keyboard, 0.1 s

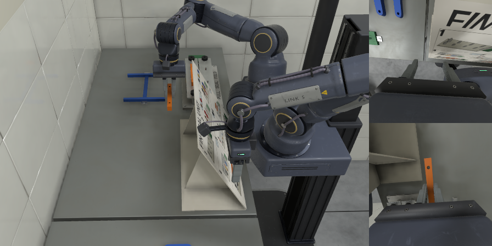R -51 774 1061, 0 98 -18, -100 0 -2, 15. L 134 716 653, 0 100 0, -3 0 100, 65. Base. Camera 1759, 0 65 76, 100 0 0

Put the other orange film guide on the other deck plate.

R> d9 r2 w21 x15
